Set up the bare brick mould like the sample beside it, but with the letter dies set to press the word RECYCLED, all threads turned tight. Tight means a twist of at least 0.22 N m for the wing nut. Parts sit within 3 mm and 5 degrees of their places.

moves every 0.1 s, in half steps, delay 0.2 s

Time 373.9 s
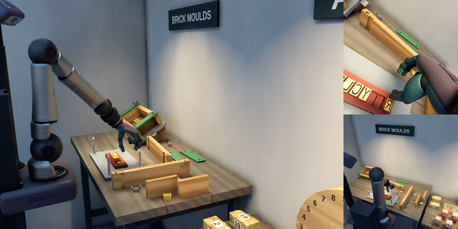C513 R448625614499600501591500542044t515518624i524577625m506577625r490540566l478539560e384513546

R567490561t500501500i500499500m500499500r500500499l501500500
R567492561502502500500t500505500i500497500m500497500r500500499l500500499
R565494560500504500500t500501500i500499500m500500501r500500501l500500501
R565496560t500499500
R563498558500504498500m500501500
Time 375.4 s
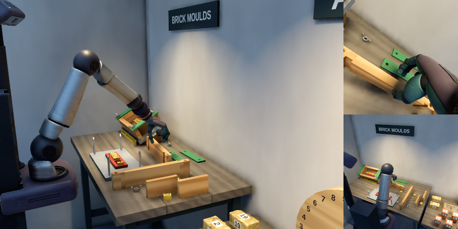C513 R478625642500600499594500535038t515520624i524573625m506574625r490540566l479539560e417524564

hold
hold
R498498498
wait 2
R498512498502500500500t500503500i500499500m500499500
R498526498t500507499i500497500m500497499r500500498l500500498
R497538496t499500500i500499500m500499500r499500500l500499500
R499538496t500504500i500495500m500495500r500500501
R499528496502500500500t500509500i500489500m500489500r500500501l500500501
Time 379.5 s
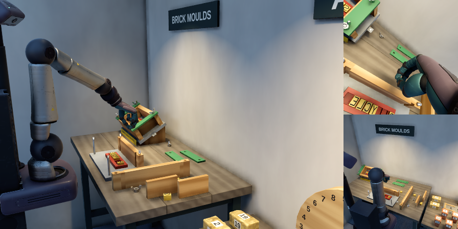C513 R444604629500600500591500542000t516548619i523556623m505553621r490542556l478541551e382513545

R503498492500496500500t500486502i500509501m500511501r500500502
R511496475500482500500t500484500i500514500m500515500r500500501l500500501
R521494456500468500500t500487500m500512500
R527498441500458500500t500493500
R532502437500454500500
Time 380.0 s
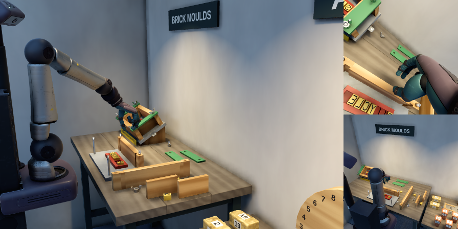C513 R445604627499600500588501547031t515524624i524570625m506570625r490540566l479539559e382513544

R534506436500452500500
R536506436502452498500
R536510434502450498500
R537512432502448498500
R537514432500446498500
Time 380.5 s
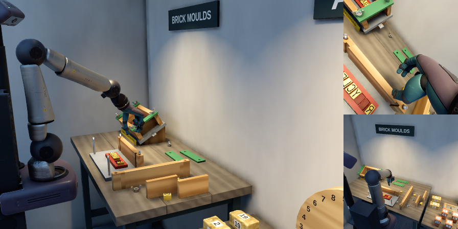C513 R451605615499600499570501572039t515520624i524574625m506574625r490541566l479539560e375513542

R541518424500440498500
R549524411502428498500
R557530394502418500500
R563536383502408498500
R566544375502404498500
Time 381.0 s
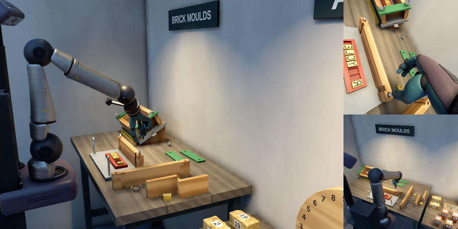C513 R460609600499600499535501594039t515520624i524574625m506574625r490541566l479539560e381513544

R566550375502404498500
R558556384502412500500
R545556409500432500500
R530548437500452500500
R514530465
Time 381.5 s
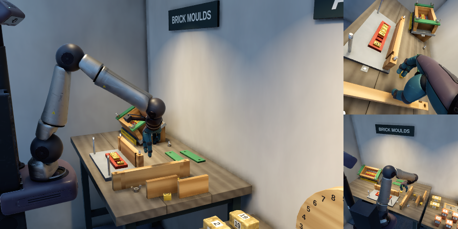C513 R473619576500600500473500596039t515520624i524574625m506574625r490541566l479539560e408518545

hold
hold
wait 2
R498500500
hold
R498500500
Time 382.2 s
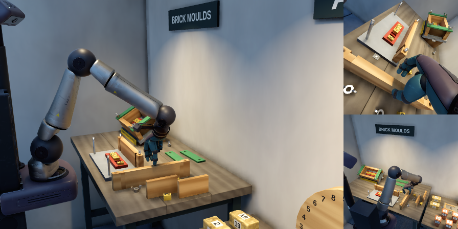C513 R476624570500600500458500591039t515520624i524574625m506574625r490541566l479539560e419522543

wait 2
R498516500t500501500i500499500m500499500
R496530500
R496542498
R496542498t500506500i500495500m500495500
R496532498t500512500i500489500m500488500
R496520498t500512500i500489500m500488500
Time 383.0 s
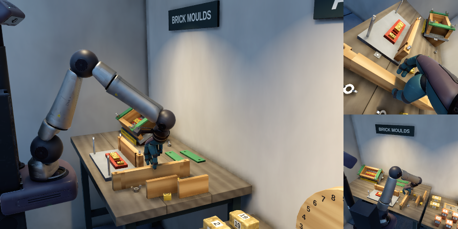C513 R475629570500600500458500591036t515521624i524573625m506573625r490541566l479539560e420523543

Rt500504499i499499500m500498499
Rt501513496i499496498m499496497r500500498l500500498
Rt503524491i498490496m499490495r500500497
R498500500t503529488i498486495m499487494r500500497l501500497
Rt503527489r500500497
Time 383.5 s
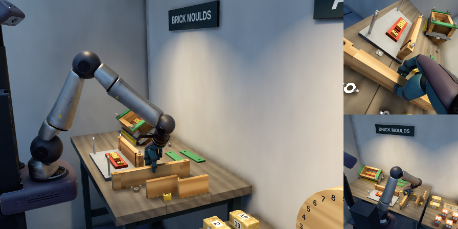C513 R475632570500600500458500591019t515530624i524565625m506565625r490541565l478539559e423524543

Rt503527489i498486495m500485494r500500497l501501498
Rr500500497l501500498
Rr500500497l500500498
hold
Rt503528489r500501497l500500498
hold
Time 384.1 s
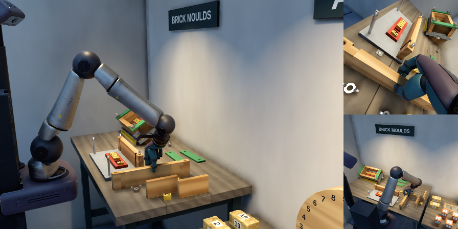C513 R475632570500600500458500591018t515531624i523564625m507564624r490540559l479540554e423524543

Re502502518
Ri499486496r499501499l500501499e502502532
Re501502542
Re501504544
R498482500r500501499l500501499
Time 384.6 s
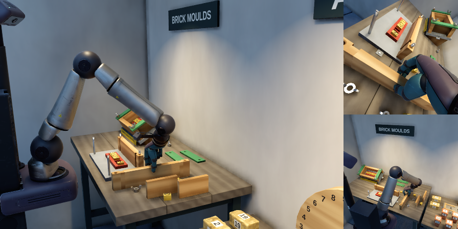C513 R475632570500600500458500591018t515531624i524564625m507564625r490542557l479540552e423524545

R498454500
R500418502500500500500
R501388504500504500500
R509376521500516500500
R521378545500534500500e443476507
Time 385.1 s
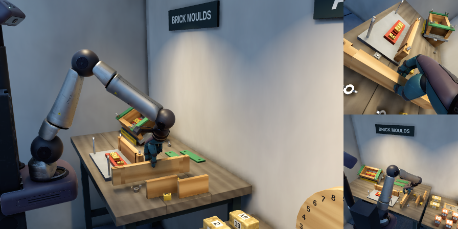C513 R475625570500600500458500591018t515531624i524564625m507564625r490543556l478541551e419523550

R530394570500552500500
R536412587500562500500
R532430599500568500500
R528444602502570500500
R517454605502572500500
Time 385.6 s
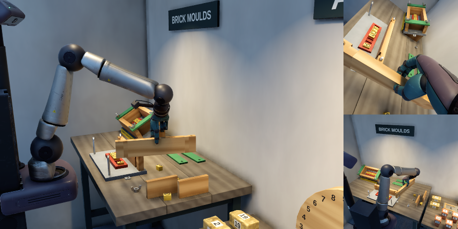C513 R480604582500600499485501599018t515531624i524564625m507564625r490543556l478541551e408518551

R509460608502572498500
R493468606500572498500
R477474604500572498500
R456482597500570498500
R433488588500568498500
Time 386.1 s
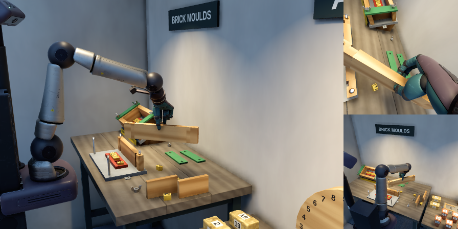C513 R483596603499600499534501594018t515531624i524564625m507564625r490543556l478541551e398516553

R412492576502562498500
R392498559502556498500
R380502542502550498500
R370506524502544498500
R366508510502538498500
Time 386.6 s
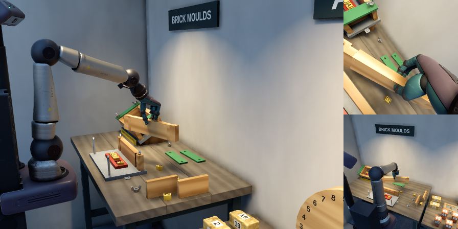C513 R468595619499600499571501570018t515531624i524564625m507564625r490543556l478541551e385514549

R363512497502532498500
R363514487502528498500
R364516479500524500500
R364518473500520500500
R367522468500516500500
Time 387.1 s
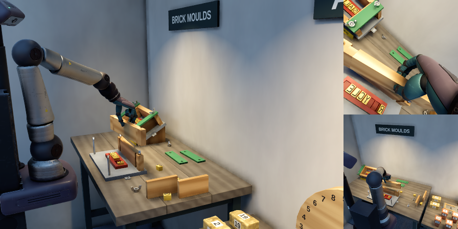C513 R440598621500600500586500551018t515531624i524564625m507564625r490543556l478541551e375514535

R379524465500514500500e489512440
R401526468
R430524475500506502500
R462516485
Rt504528489r500501500
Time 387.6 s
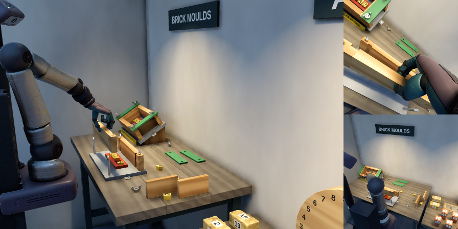C513 R416603615501600500590499543018t515531624i524564625m507564625r490543556l478541551e370516523

hold
R498498498
hold
hold
hold
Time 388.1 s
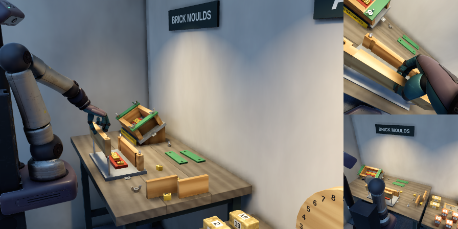C513 R412604614500600500591500542018t516531624i524564625m507564625r490543556l478541551e370516521

hold
R502496498
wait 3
R500500500
R500504502498502498500
R500508502
R502512500
R502516498500500500500
R500516498
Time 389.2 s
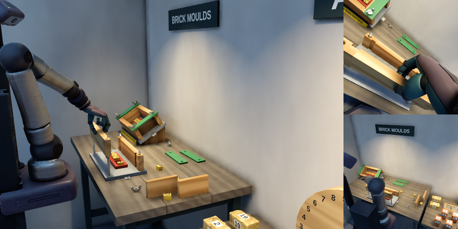C513 R412605615501600499591500541018t516531624i524564625m507564625r490543556l478541551e371516522

R500510498
R500506498
hold
R500498498
hold
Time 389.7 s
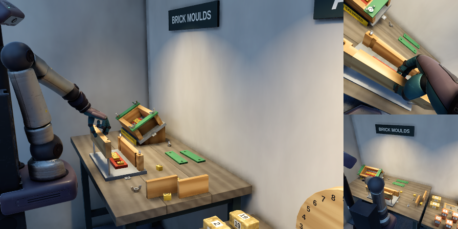C513 R413608615501600499591500541018t516531624i524564625m507564625r490543556l478541551e371516524

hold
R500516498
R500536498
R500554498
R500560498
R500562498
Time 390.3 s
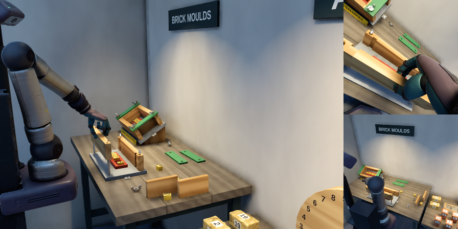C513 R413611615501600499591500541018t516531624i524564625m507564625r490543556l478541551e372515526

R500562498
R500558498
R500552498t502521493i498489497m499489496
R498536498t501507498i499496499m499496499
R498520498t500499500i500501500m500501500
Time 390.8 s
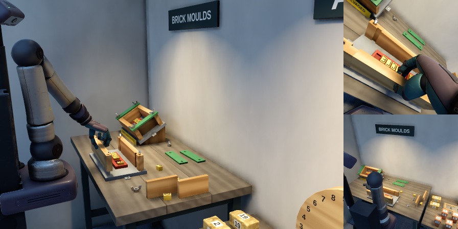C513 R413623615501600499591500541018t516531624i524564625m507564625r490543556l478541551e376514535

Rt500497500i500503500m500503500
Rt500496500i500505500m501505500
R500498498t500492500i500508500m500507500r500498503l500500503
R500490498t500496500i500502500m499502500r500499503l500499503
R502464498t500499500r500498506l501498506
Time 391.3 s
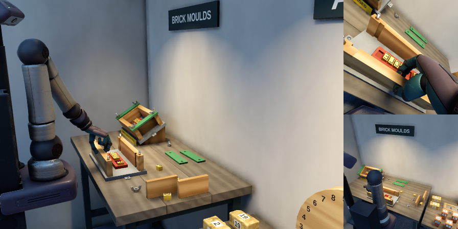C513 R413628615501600499591500541025t515527624i524567625m507568625r490543556l478541551e378513540

R508438497r500499504l501499503
R537412496l500500503
R569402494500498500500r500500502l500500502
R608406493r500500502
R634416490500496500500r500500502
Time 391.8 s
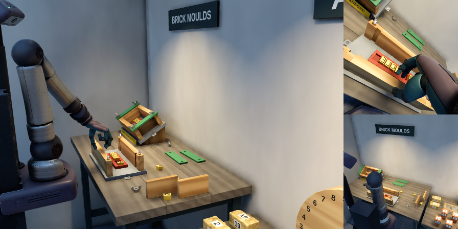C513 R414620615501600499591500541031t515524624i524570625m506570625r490541562l478540557e375514533

R651430486500496500500r500500502l501500501
R662442479500494500500
R664452474500494498500r500499501
R667458468500494498500l500499501
R666464462500492498500
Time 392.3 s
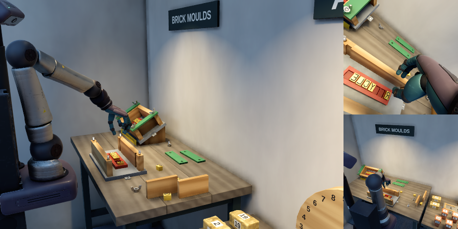C513 R439604613499600499590501543031t515524624i524569625m506570625r490541565l479540559e372514532

R667468456500490498500
R666474448500488498500
R663478439500488496500
R658484431500484496500
R653488422500480498500
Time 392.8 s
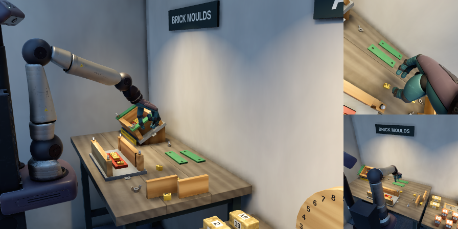C513 R473597606499600499588501548031t515524624i524569625m506570625r490540566l479539560e381513545

R646496409500476498500
R637502398502470498500
R621512382502462498500
R605520368502452498500e623542479
R580532355502440498500
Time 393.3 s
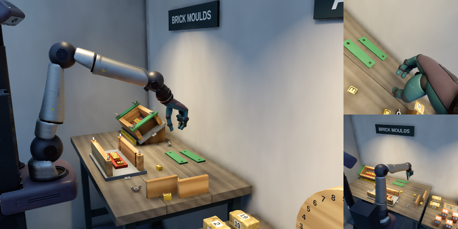C513 R503595590500600499580501559031t515524624i524569625m506570625r490540566l479539560e401517556

R557544350502426498500
R530554355502414498500
R508558366502408498500
R492562384502404498500
R484564403500402500500
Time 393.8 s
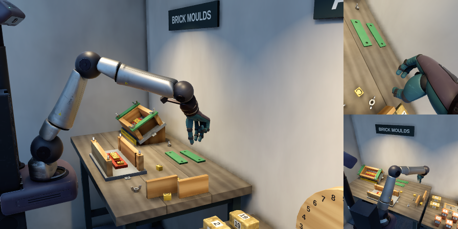C513 R520602563500600499549501587031t515524624i524569625m506570625r490540566l479539560e425526547

R479566425500402500500
R477568441500406502500
R481568457500422502500
R485564472500442502500e547556494
R490546485500464500500
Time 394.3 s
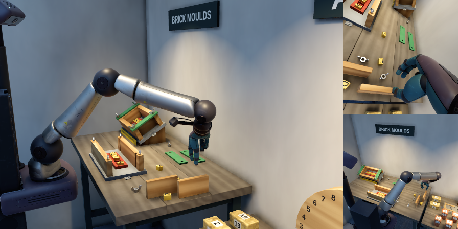C513 R517615544501600500484500599031t515524624i524569625m506570625r490540566l479539560e443541535

hold
hold
hold
hold
hold
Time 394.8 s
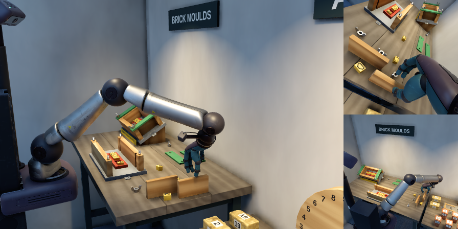C513 R516624540500600500458500591031t515524624i524569625m506570625r490540566l479539560e449548534

hold
R498498502
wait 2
R496512501t500503500i499499500m500499500l500500499
R496528500t500507499i499497499m500497499r500501498l500501498
R494540499t500502500i500499500m500499500r500501500l500501500
R496542498t500504500i500495500m500495500r500500501
R496532498t500499500i500499500m500500501
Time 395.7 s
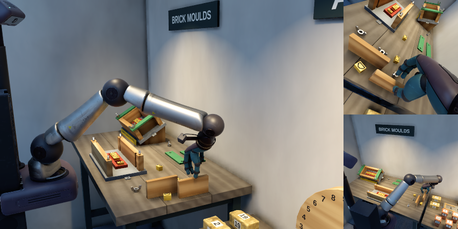C513 R515627540500600500458500591025t515528624i523568625m506568625r490540565l478539559e449548534

Rt500505499i500499499m500498499r500500499l501500499
Rt500503500i500496500m500495500r499500500l501499500
R498502502i500492501m500495500r500500501
Rt500502501i500497501m500496501r500500501
Rt499503500i500496500m500496500
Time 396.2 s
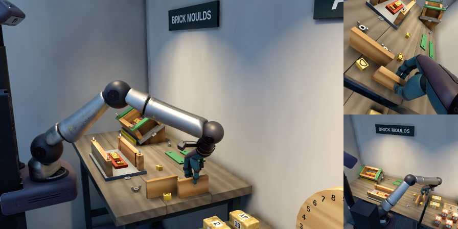C513 R515632540500600500458500591017t516531624i524563625m506563625r490540566l479539559e450550534

Rt500501499i500498499m500499499
Rt500505498i499496498m500498498r500500498l500501498
Rt501509497i499495498m500497498r500500497l500500497
Rr500500497l501500497
R498482500r500500497l501500497
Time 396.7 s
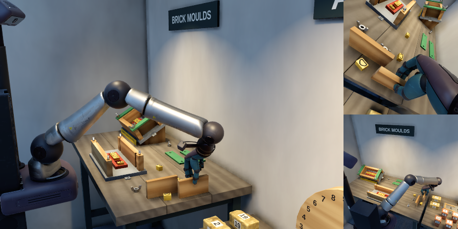C513 R515632540500600500458500591013t515532624i523559625m506560625r490540565l479539559e450550534

R498454500r500500497
R492422503r500500497l500500498
R481396510r500500497l500500498
R458386527
R432390548r500501497l500501498
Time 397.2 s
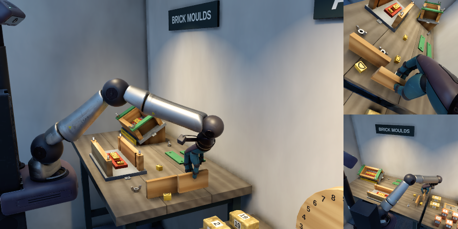C513 R515625540500600500458500591012t515532624i524559625m506560625r490540560l479539554e449548534

R405406567e407408539
R388422579e394408543
R379436586r499501499l500501499
R374448587
R372458589
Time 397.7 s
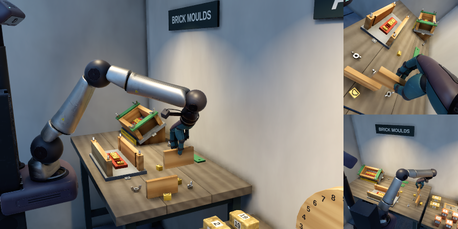C513 R500605551500600500458500591012t515533624i524559625m506560625r490541557l479540552e433532539

R370468589r500502499l500501499
R368476591
R368484591
R368492591
R368502591
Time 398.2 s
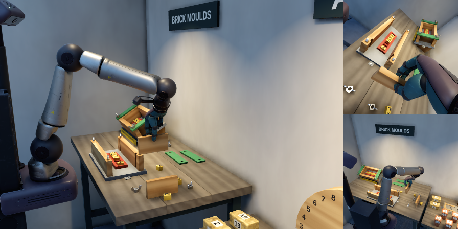C513 R474598569500600500458500591012t515533624i524559625m506560625r490543556l478542551e409518545

R372518589
R377536584
R399550568
R428558546
R459552525
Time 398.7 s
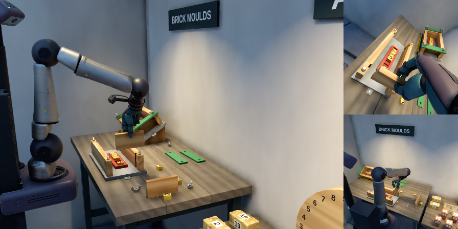C513 R449601588500600500458500591012t515533624i524559625m506560625r490543556l478542551e388514545

hold
hold
hold
R498500498
hold
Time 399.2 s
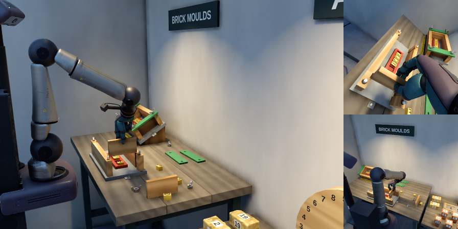C513 R442609593500600500458500591012t515533624i524559625m506560625r490543556l478542551e385513545

hold
R500500498502502500500
R498504498504506502500
R498508498
R498510498t502508498
R500514498
R500514498
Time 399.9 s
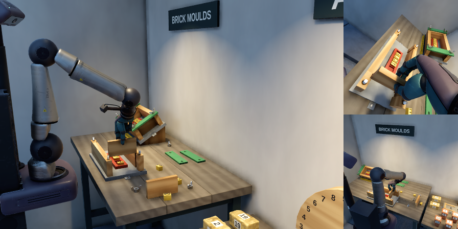C513 R442610593499600501460499592012t515533624i524559625m506560625r490543556l478542551e385513545

R500512498
hold
hold
R500500500
hold
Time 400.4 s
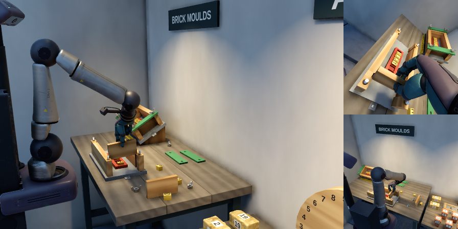C513 R441612593499600502460498592012t516533624i524560625m506560625r490543556l478542551e387513545

hold
R500492500
R500486498
R500480498
R498480498
R498484498
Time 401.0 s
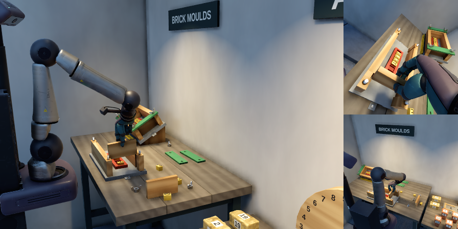C513 R442612593499600502460498592012t516533624i524560625m506560625r490543556l478542551e386513545

hold
Rt500508498m500498500
hold
hold
Rt500509498i499495499m499496499
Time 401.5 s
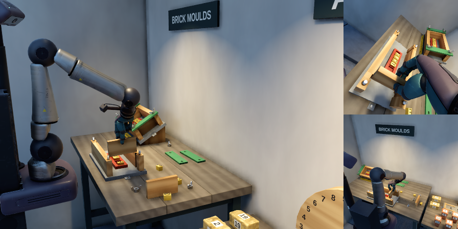C513 R442609593499600502460498592012t516533624i524560625m506561625r490543556l478542551e385513545

hold
R500498498
hold
R500500496
hold
hold
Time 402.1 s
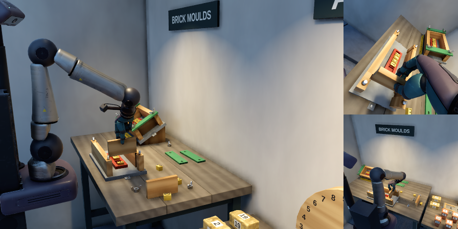C513 R442609593499600502460498592012t515533624i524560626m506561626r490543556l478542551e385513545

R500498498
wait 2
R500500500500502502500
R500502500500504504500
R500506500
R500510500
